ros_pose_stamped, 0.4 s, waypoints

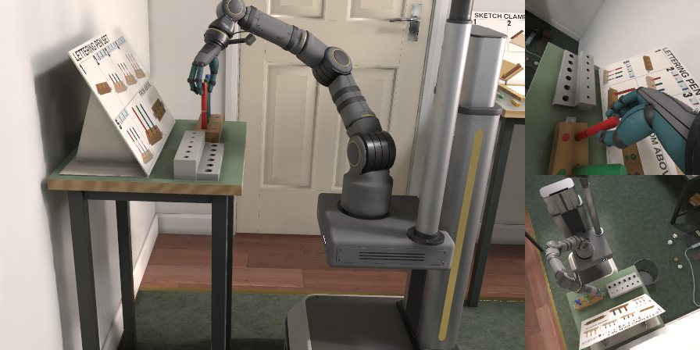R 491 -31 134, 2 2 -100, 62 78 2, 24, tips 12 21 104, 18 58 105, 3 58 106. Base. Camera 371 1404 472, -2 -93 -37, -100 1 4
pose: {position: {x: 0.4908, y: -0.0312, z: 0.1337}, orientation: {x: 0.328, y: 0.945, z: 0.010, w: 0.005}}
gripper: {position: 0.0245}
thumb: {thumb_x: 0.0123, thumb_y: 0.0207, thumb_z: 0.1043}
index: {index_x: 0.0178, index_y: 0.0578, index_z: 0.1051}
middle: {middle_x: 0.0033, middle_y: 0.0576, middle_z: 0.1056}
base: {forward: 0.0000, left: 0.0000, turn_left: 0.000}

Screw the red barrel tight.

pose: {position: {x: 0.4904, y: -0.0346, z: 0.0930}, orientation: {x: 0.273, y: 0.956, z: 0.101, w: 0.029}}
gripper: {position: 0.0249}
thumb: {thumb_x: 0.0123, thumb_y: 0.0208, thumb_z: 0.1043}
index: {index_x: 0.0177, index_y: 0.0583, index_z: 0.1049}
middle: {middle_x: 0.0033, middle_y: 0.0575, middle_z: 0.1056}
